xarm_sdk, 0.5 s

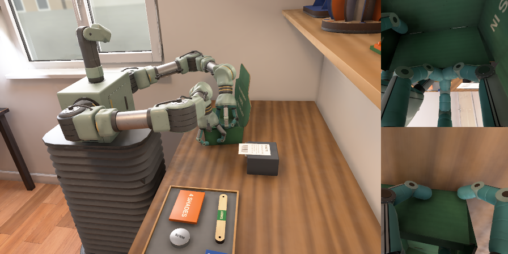R 466 85 15, 17 4 -98, -93 33 -15, 44, tips 0 -30 132, 26 15 133, -26 15 133. L 527 84 83, 5 -50 -86, 85 48 -23, 0, tips 0 4 131, 3 -6 131, -7 -3 132. Base. Camera 596 -934 622, -19 87 -46, 98 18 -7
right.set_servo_cartesian([466.3, 84.8, 14.9, -171.2, 5.2, -108.6])
right.set_gripper_position(264)
right.move_thumb(0.0, -29.8, 132.2)
right.move_index(26.0, 15.1, 132.7)
right.move_middle(-26.3, 15.2, 132.6)
left.set_servo_cartesian([526.8, 84.4, 83.3, -164.9, 26.7, 126.4])
left.set_gripper_position(0)
left.move_thumb(0.0, 4.4, 131.2)
left.move_index(2.7, -6.1, 131.1)
left.move_middle(-7.0, -2.8, 131.7)
base.move(0.0, 0.0, 0.0)

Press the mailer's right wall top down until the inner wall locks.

right.set_servo_cartesian([468.0, 84.7, 11.3, -171.3, 5.2, -108.6])
right.set_gripper_position(255)
right.move_thumb(0.0, -26.8, 132.2)
right.move_index(24.1, 13.6, 132.8)
right.move_middle(-24.3, 14.1, 132.6)
left.set_servo_cartesian([529.0, 85.2, 71.6, -164.2, 26.4, 126.8])
left.set_gripper_position(99)
left.move_thumb(0.0, -9.6, 118.3)
left.move_index(-16.9, 9.8, 110.2)
left.move_middle(18.1, 10.0, 109.3)
